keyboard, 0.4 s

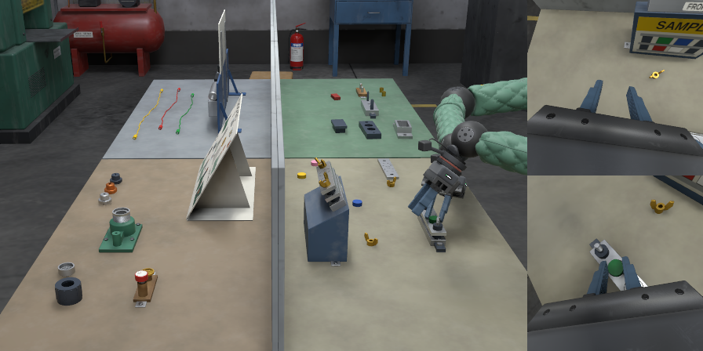R 458 792 1652, -35 72 -60, -86 0 51, 26. L 366 693 1492, -59 79 -16, 4 23 97, 44. Camera 1730, 0 38 93, 100 1 0

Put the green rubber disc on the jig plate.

R> z29
